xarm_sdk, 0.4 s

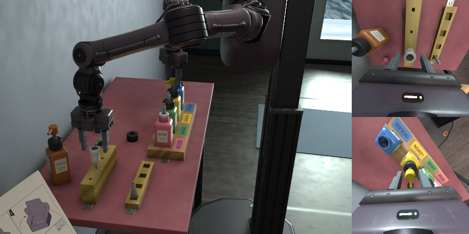R 313 -31 197, 0 0 -100, -71 70 0, 44. L 518 400 148, 0 0 -100, -100 10 0, 55. Base. Camera 227 1405 762, 5 -89 -45, -100 -6 1
right.set_servo_cartesian([313.1, -31.1, 196.8, 179.8, -0.1, -134.5])
right.set_gripper_position(338)
left.set_servo_cartesian([518.3, 400.0, 147.7, -179.9, -0.2, -95.7])
left.set_gripper_position(425)
base.move(0.0, 0.0, 0.0)

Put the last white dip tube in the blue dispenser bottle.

right.set_servo_cartesian([313.3, -31.2, 196.9, 179.8, -0.2, -134.5])
left.set_servo_cartesian([518.4, 400.3, 147.2, -180.0, -0.3, -95.3])
left.set_gripper_position(185)
